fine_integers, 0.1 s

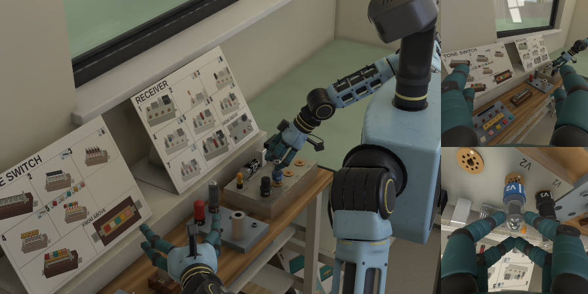R 473 -351 132, 53 21 -82, -36 93 0, 21, tips 19 -18 130, 19 19 131, -19 5 126, -19 -5 126. L 361 375 420, 63 -78 -7, -78 -63 -2, 112, tips 19 66 131, 19 -66 131, -19 -66 131, -19 66 131. Base. Camera -176 1293 1241, 38 -77 -52, -90 -43 -2
47259,-35075,13194,-4603,24987,1488,2069,1921,-1802,13005,1857,1888,13095,-1857,535,12564,-1857,-469,12593,36150,37473,42042,17553,-8636,16543,11170,1858,6612,13103,1857,-6614,13101,-1857,-6614,13101,-1857,6615,13100,0,0,0

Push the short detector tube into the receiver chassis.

47243,-35100,12586,-4166,24944,1397,611,1821,698,11906,1907,-2009,10745,-1857,-1594,11093,-1857,1697,11181,36128,37477,42047,17549,-8638,16550,11170,1858,6612,13103,1857,-6616,13100,-1857,-6616,13100,-1857,6616,13100,-1,2,4
